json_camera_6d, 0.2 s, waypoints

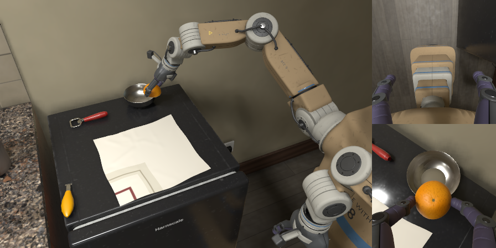R -120 -131 1189, -44 47 77, 53 -56 64, 55, tips 0 -37 146, 0 35 146. L 251 303 724, 0 75 66, -40 -60 69, 126, tips 0 75 146, 0 -74 147. Camera 775, 0 -75 -66
{"right": {"position": [-0.120, -0.131, 1.189], "rotation": [-0.725, -0.689, 0.007, 0.533, -0.555, 0.638], "gripper": 0.055, "thumb": [0.000, -0.037, 0.146], "index": [0.000, 0.035, 0.146]}, "left": {"position": [0.251, 0.303, 0.724], "rotation": [-0.916, 0.263, -0.302, -0.401, -0.601, 0.691], "gripper": 0.126, "thumb": [0.000, 0.075, 0.146], "index": [0.000, -0.074, 0.147]}}

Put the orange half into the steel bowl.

{"right": {"position": [-0.170, -0.136, 1.225], "rotation": [-0.728, -0.686, 0.016, 0.536, -0.554, 0.638], "gripper": 0.041, "thumb": [0.000, -0.025, 0.144], "index": [0.000, 0.016, 0.142]}, "left": {"position": [0.251, 0.302, 0.723], "rotation": [-0.916, 0.263, -0.303, -0.401, -0.602, 0.691], "gripper": 0.126, "thumb": [0.000, 0.075, 0.146], "index": [0.000, -0.074, 0.147]}}
